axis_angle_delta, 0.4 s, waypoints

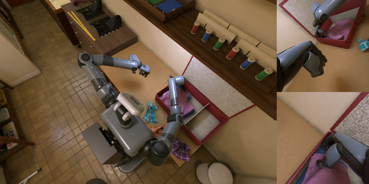R 697 100 94, -15 9 -98, 99 10 -14, 49, tips 17 14 124, 27 80 125, 6 80 124, -13 40 67. L 474 311 215, -2 -1 -100, -80 59 1, 0, tips 23 -44 81, 24 -48 124, 6 -43 75, -13 -40 67. Base. Camera -24 -187 1218, 30 36 -88, 77 -64 0

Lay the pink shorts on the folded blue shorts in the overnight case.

right position: 0.1 0.0 -3.2; gripper: 5.0; thumb: 0.0 0.0 0.0; index: 0.0 0.0 0.0; ring: 0.0 0.0 0.0
left position: 0.0 0.0 0.0; thumb: 0.0 0.0 0.0; index: 0.0 0.1 0.0; middle: 0.0 0.0 0.0; ring: 0.0 0.0 0.0
base: 0.0 0.0 0.0
